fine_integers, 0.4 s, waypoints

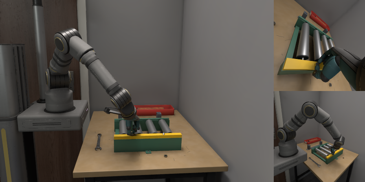R 412 -187 76, 1 0 -100, 60 80 0, 3, tips 14 26 90, 16 47 92, 6 37 57. Base. Camera 343 -1092 465, 9 97 -21, 100 -9 1
41229,-18739,7610,9838,29775,0,344,1448,2606,9036,1551,4718,9201,556,3702,5711,0,0,0

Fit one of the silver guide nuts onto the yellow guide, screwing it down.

40864,-18911,7380,23438,20881,-17,43,1658,3984,8413,1773,3574,8558,553,3701,5627,0,2,0
